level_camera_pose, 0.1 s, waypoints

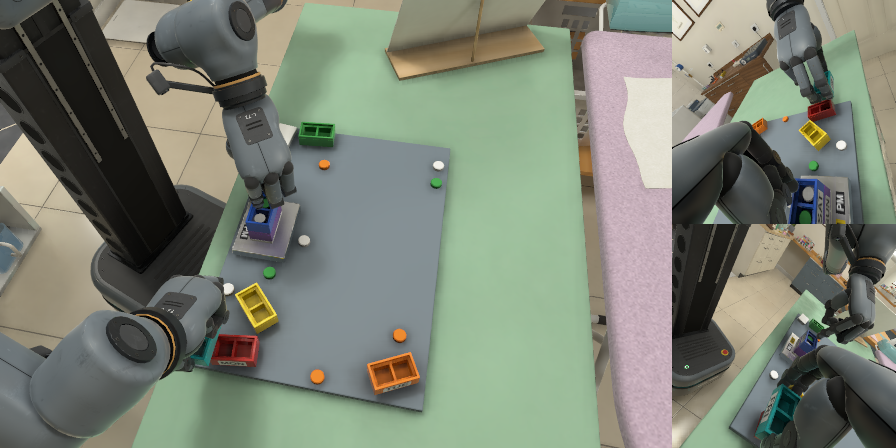R -181 584 232, 2 100 -1, 20 1 98, 51, tips 17 14 123, 27 81 125, 6 82 125, -14 43 56. L -115 566 420, 0 100 0, -43 0 90, 0, tips 23 -44 80, 24 -48 124, 6 -44 75, -13 -40 67. Base. Camera 674, -2 83 55, 100 2 0
R455646308502600499520501598051t500500500i500500500m500500500r500500500 L471641355500600500457500590000t500500500i500500500m500500500r500500500 B500500500

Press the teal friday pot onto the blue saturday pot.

R455646308502600500520500598037t505540488i498478496m500479495 L471641355500600499458501591000t498511527i502475505m500492523
